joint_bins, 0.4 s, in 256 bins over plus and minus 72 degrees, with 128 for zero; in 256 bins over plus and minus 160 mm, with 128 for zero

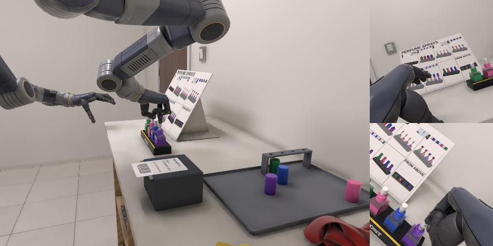R joints 30 83 -127 114 18 -95 137, 468 -169 953, 33 -8 -94, 81 -49 33, 0, tips 21 44 80, 17 48 125, 6 44 74, -10 40 66, -22 39 60. L joints 16 43 25 35 65 -91 -84, 604 199 929, 16 -73 -66, -57 48 -66, 96, tips 15 12 123, 21 -106 124, 4 -106 125, -13 -107 122, -28 -104 102. Torso joints 655. Base. Camera -263 -584 1149, 89 39 -24, 41 -91 1

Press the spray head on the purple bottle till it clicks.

128 126 126 126 126 129 129 0 128 128 128 128 128 128 128 128 128 128 128 128 128 128 128 128 128 128 128 128 128 128 255 128 128 128 128 128 128 128 128 128 128 128 128 128 128 128 128 128 128 128
